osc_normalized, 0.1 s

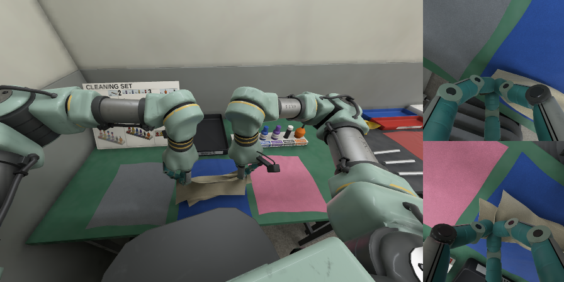R 329 -209 115, -3 -14 -99, 20 97 -14, 0, tips 0 -9 144, 5 4 142, -6 4 142. L 369 -6 116, 3 14 -99, 75 -65 -7, 0, tips 0 7 146, 7 -1 144, -7 -6 145. Base. Head -17 43. Camera 105 -26 506, 70 -22 -68, -30 -96 0

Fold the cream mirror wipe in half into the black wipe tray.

[0.037, -0.008, -0.039, 0.000, 0.000, 0.000, 0.78, 0.000, 0.000, 0.000, 0.000, 0.000, 0.000, 0.000, 0.000, 0.000, 0.040, -0.013, -0.036, 0.000, 0.000, 0.000, 1.00, 0.000, 0.000, 0.000, 0.000, 0.000, 0.000, 0.000, 0.000, 0.000, 0.000, 0.000, 0.000, 0.000, 0.000]
